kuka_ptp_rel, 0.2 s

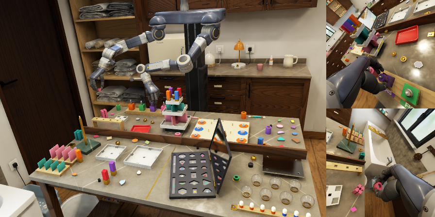R joints 51 76 -84 72 47 -62 47, 647 -356 221, 4 -2 -100, 94 -34 5, 18, tips 15 27 125, 24 59 126, 6 61 126, -10 43 56, -22 42 51. L joints -23 60 -76 51 30 -108 132, 469 -66 90, 0 2 -100, -47 -88 -2, 33, tips 15 -23 125, 24 -70 126, 6 -70 125, -10 -40 66, -22 -39 59. Torso joints 716. Base. Camera 1787 872 752, -77 -50 -40, -51 86 -9

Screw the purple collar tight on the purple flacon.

R: PTP_REL {A1 -0.01, A2 0.04, A3 0.02, A4 0.06, A5 0.00, A6 -0.07, A7 0.04}
R: GRIP(2.4)
L: PTP_REL {A1 -7.21, A2 3.51, A3 6.50, A4 -16.46, A5 5.84, A6 -1.92, A7 11.17}
L: GRIP(23.0)
L: SET_thumb({thumb_x 0.1, thumb_y -6.9, thumb_z 0.0})
L: SET_index({index_x 0.0, index_y 6.8, index_z -0.1})
L: SET_middle({middle_x 0.0, middle_y 5.5, middle_z 0.2})
